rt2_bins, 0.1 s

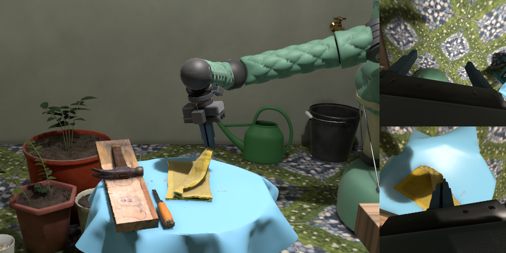R 423 -882 514, 2 22 -97, 49 85 20, 4. L 762 -13 651, 0 0 -100, 0 -100 0, 110. Camera 1723 -1057 1016, -94 8 -33, 8 100 3

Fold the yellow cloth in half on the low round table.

0 122 118 127 135 123 139 243 128 128 128 128 128 128 0
